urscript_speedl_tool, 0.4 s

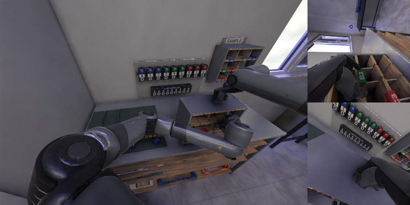R 357 364 452, -2 99 -16, -5 16 99, 0, tips 36 66 99, 25 46 64, 6 40 65, -13 37 59. L 381 443 388, -15 67 72, -94 12 -31, 32, tips 17 -13 123, 26 -78 124, 6 -44 71, -13 -40 64. Base. Head 37 38. Camera 644, 0 61 79, 100 0 0

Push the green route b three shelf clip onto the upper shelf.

speedl(in_tool([0.000, 0.000, 0.000, 0.00, 0.00, 0.00]), a=5) # right
rq_move(255) # right
set_thumb([0.001, -0.003, 0.000]) # right
set_index([0.000, 0.000, 0.000]) # right
set_middle([0.000, 0.000, 0.000]) # right
set_ring([0.000, 0.000, 0.000]) # right
speedl(in_tool([0.010, -0.008, 0.003, -0.01, 0.01, 0.00]), a=5) # left
rq_move(152) # left
set_thumb([0.000, 0.000, 0.000]) # left
set_index([0.002, -0.007, 0.001]) # left
set_middle([0.000, 0.000, 0.003]) # left
set_ring([0.000, 0.000, 0.000]) # left
set_base([0.000, 0.000, 0.000])
set_head([0.00, 0.00])
